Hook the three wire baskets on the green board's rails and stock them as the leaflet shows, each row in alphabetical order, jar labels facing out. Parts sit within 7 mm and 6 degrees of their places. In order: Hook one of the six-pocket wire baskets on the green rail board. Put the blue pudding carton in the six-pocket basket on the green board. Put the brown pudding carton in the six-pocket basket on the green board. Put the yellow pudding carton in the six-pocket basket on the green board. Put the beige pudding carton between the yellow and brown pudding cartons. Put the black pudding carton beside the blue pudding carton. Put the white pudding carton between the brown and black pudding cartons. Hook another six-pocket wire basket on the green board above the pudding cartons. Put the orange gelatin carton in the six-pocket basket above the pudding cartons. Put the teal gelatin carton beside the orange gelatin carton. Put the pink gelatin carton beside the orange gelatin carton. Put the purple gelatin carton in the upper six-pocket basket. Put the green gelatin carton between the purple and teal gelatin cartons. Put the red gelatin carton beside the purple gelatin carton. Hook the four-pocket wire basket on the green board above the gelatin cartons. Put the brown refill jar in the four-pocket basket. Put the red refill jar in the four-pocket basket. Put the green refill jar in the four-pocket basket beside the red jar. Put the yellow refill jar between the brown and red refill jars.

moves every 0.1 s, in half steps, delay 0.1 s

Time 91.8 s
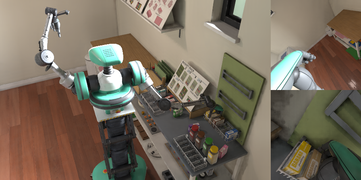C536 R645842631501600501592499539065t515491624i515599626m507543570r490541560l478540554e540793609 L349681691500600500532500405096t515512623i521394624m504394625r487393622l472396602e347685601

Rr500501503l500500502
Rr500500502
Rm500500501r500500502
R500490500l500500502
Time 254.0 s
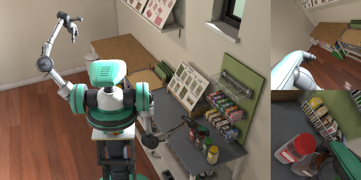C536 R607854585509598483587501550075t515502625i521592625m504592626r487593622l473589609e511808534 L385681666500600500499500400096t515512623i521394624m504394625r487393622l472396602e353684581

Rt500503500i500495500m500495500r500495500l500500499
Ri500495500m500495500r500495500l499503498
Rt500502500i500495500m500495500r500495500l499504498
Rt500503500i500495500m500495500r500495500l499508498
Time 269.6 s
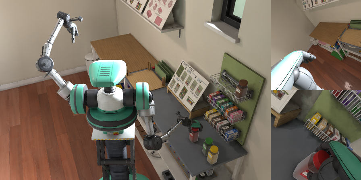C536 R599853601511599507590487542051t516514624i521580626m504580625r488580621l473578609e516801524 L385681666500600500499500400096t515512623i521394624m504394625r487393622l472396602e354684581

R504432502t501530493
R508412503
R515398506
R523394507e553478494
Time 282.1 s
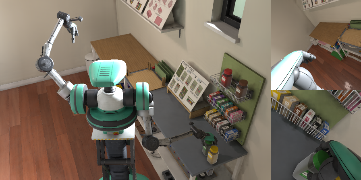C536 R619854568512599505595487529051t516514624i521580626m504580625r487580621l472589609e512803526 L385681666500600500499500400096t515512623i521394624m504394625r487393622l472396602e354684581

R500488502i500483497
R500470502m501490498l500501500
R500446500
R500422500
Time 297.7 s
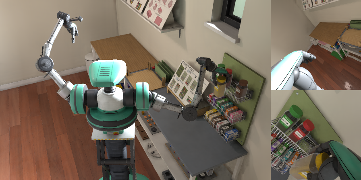C536 R629731591520597487591487539051t516513624i521578625m504579625r488579621l472575609e574760548 L385681666500600500499500400096t515512623i521394624m504394625r487393622l472396602e354684581

R577460547500502498500
R584480540
R579494533
R564500525t499530493
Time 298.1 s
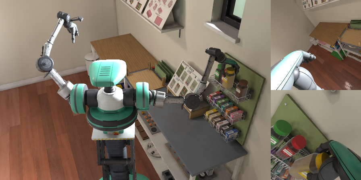C536 R645724602519597487591487538051t516513624i521578625m504579625r488579621l472575609e578747561 L385681666500600500499500400096t515512623i521394624m504394625r487393622l472396602e354684581

R545500515
R522500504
hold
hold
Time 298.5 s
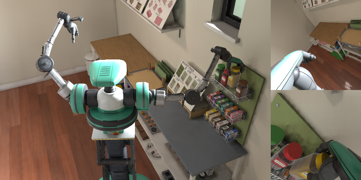C536 R653724605520597487591487538051t515513624i521578625m504579625r488579621l472575609e579743566 L385681666500600500499500400096t515512623i521394624m504394625r487393622l472396602e354684581

hold
hold
R510504503
R519512506498500502500
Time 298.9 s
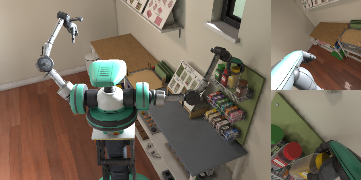C536 R653724605520597487591486538051t515513624i521578625m504579625r488579621l472575609e579743566 L385681666500600500499500400096t515512623i521394624m504394625r487393622l472396602e354684581

R516524504
R506534501500498502500e499522490 Le502500500
R500542498
R498542498500500500500
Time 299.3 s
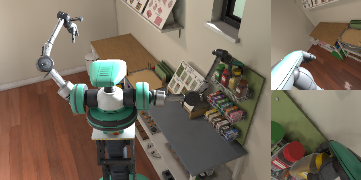C536 R656731606519597486591488539051t515513624i521578625m504579625r488579621l472575609e579745565 L385681666500600500499500400096t515512623i521394624m504394625r487393622l472396602e354684581

R498538500
R498532500
R498524500
R498516500
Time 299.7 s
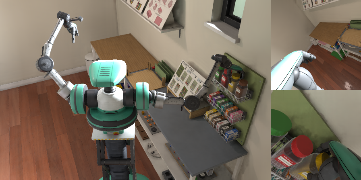C536 R656739605519597486591488539051t515513624i521578625m504579625r488579621l472575609e578750561 L385681666500600500499500400096t515512623i521394624m504394625r487393622l472396602e354684581

R498508500
hold
hold
hold
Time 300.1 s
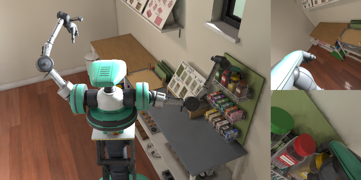C536 R656741606519597486591487539051t514513624i521578625m504579625r488580621l472575609e578752560 L385681666500600500499500400096t515512623i521394624m504394625r487393622l472396602e354684581

R500502500t500523496i500488498m501493498r500497500
Rt500508500i500496500m500498500r500499500
Rt500499500i500501500m500501500r500501500l500501500
Rt500499500i500501500r500501500l500502500
Rt500499500i500502500m500502500r500502500l500503500
Rt500498500i500502500m500502500r500503500l500503500
Rt500495500i500505500m500505500r500506500l500507500
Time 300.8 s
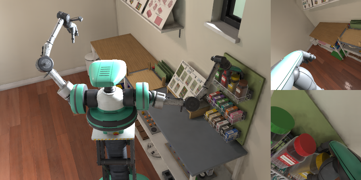C536 R656741606519597486591488539055t514510624i521580625m504581626r487581622l472577609e578752560 L385681666500600500499500400096t515512623i521394624m504394625r487393622l472396602e354684581

Rt501491500i500510500m500510500r500510500l501512500
Rt501493500
Rt501497500r500504500l501505499
Rl500504499
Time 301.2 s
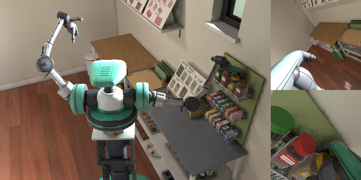C536 R656741606519597486591488539072t515503624i521589625m504590626r487591622l473589609e578752560 L385681666500600500499500400096t515512623i521394624m504394625r487393622l472396602e354684581

R500500500e501504508
Re502510518
Re500514518
R500500500e502512522
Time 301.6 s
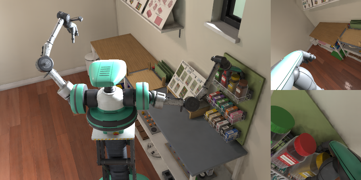C536 R656741606519597486591488539074t515502624i521591625m504591625r487592622l473591608e578753561 L385681666500600500499500400096t515512623i521394624m504394625r487393622l472396602e354684581

Re500514522
Re500512522
Re500510520
Re500510522
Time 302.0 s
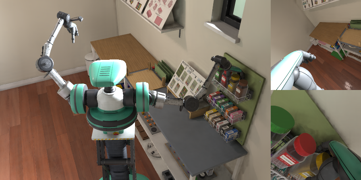C536 R656741606519597486591487539074t515502624i521591625m504591625r487592622l473592608e578756566 L385681666500600500499500400096t515512623i521394624m504394625r487393622l472396602e354684581

R500500500e499510526
Re497512524
Re497510526
Re497510530
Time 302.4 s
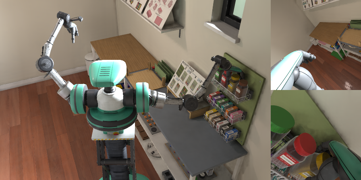C536 R656741606519597486591487539074t515502624i521591625m504591625r487592622l473592608e578758571 L385681666500600500499500400096t515512623i521394624m504394625r487393622l472396602e354684581

Re497508530
Re497506530
R500502500e496506532
Re494506534
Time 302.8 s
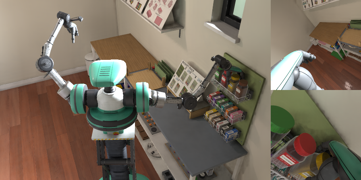C536 R656741606519597486591487539074t515502624i521591625m504591625r487592622l473592608e577760577 L385681666500600500499500400096t515512623i521394624m504394625r487393622l472396602e354684581

Re494504538
Re492504537
Re491500541
Re489498543
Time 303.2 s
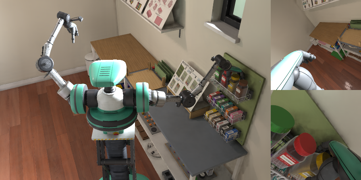C536 R656741606519597487591487539074t515502624i521591625m504591625r487592622l473592608e575761585 L385681666500600500499500400096t515512623i521394624m504394625r487393622l472396602e354684581

Re487498545
Re487494545
Re485490549
Re485486547
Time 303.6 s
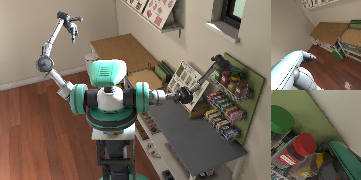C536 R656741606519597487591487539074t515502624i521591625m504591625r487592622l473592608e573761594 L385681666500600500499500400096t515512623i521394624m504394625r487393622l472396602e354684581

R498502502498500502500e483484546
Re481482544
Re481476544
Re479476542
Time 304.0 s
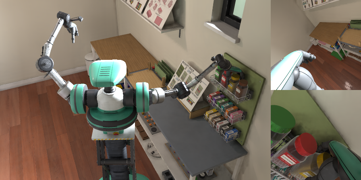C536 R656741606519597486591488539074t515502624i521591625m504591625r487592622l473592608e569757604 L385681666500600500499500400096t515512623i521394624m504394625r487393622l472396602e354684581

Re477472542
Re475468542
R500494500e480466532
R500482500e490470515
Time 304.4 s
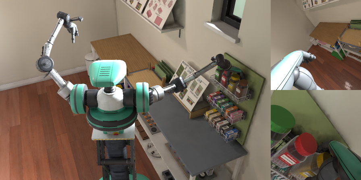C536 R656741606519597487591488539074t515502624i521591625m504591625r487592622l473592608e564751613 L385681666500600500499500400096t515512623i521394624m504394625r487393622l472396602e354684581

R500464500
R500444502
R498430500
R498428500
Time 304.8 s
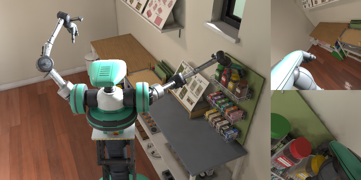C536 R656734606519597486591488539074t515502624i521591625m504591625r487592622l473592608e564743614 L385681666500600500499500400096t515512623i521394624m504394625r487393622l472396602e354684581

R495436491
R487452474
R477466455e498484496
R465480434e498492502
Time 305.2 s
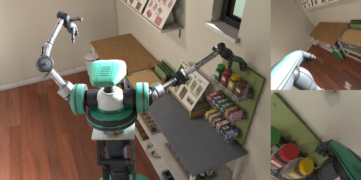C536 R655721603518597486591488539074t515502624i521591625m504591625r487592622l473592608e566734609 L385681666500600500499500400096t515512623i521394624m504394625r487393622l472396602e354684581

R459490421
R455498413
R454502410
R452504408e503492494
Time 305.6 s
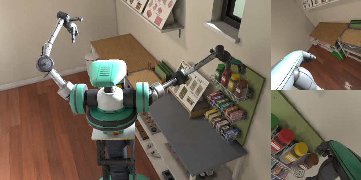C536 R646718587519597486591487539074t515502624i521591625m504591625r487592622l473592608e567734609 L385681666500600500499500400096t515512623i521394624m504394625r487393622l472396602e354684581

R454504408e494470501
R453504412e487454505
R457504419e486448502
R462502429e486448498
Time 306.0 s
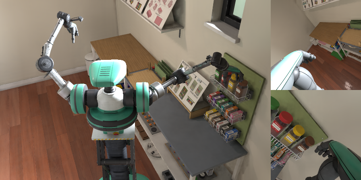C536 R637719568519597487591487539074t515502624i521591625m504591625r487592622l473592608e566729609 L385681666500600500499500400096t515512623i521394624m504394625r487393622l472396602e354684581

R472502447e486456498
R487502472
R497500494
hold
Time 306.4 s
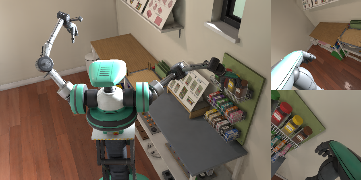C536 R631719557519597487591487539074t515502624i521591625m504591625r487592622l473592608e563721609 L385681666500600500499500400096t515512623i521394624m504394625r487393622l472396602e354684581

hold
hold
hold
hold
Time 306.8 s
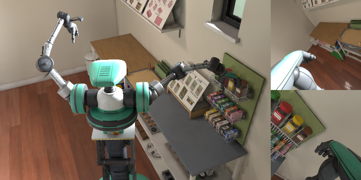C536 R631720557519597486591488539074t515502624i521591625m504591625r487592622l473592608e563721609 L385681666500600500499500400096t515512623i521394624m504394625r487393622l472396602e354684581

hold
hold
hold
hold
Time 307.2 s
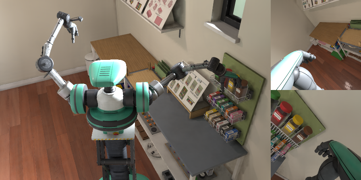C536 R631720557519597486591488539074t515502624i521591625m504591625r487592622l473592608e563721609 L385681666500600500499500400096t515512623i521394624m504394625r487393622l472396602e354684581

hold
hold
hold
hold
